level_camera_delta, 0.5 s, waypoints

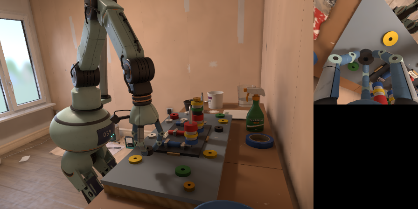R -56 302 613, 0 100 0, 22 0 97, 34, tips 0 -24 146, 22 13 147, -21 12 147. Base. Camera 1196, -2 25 97, 100 8 0

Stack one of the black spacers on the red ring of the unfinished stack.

R624373582500500500485t500506498i491495497m508495497 B500500500
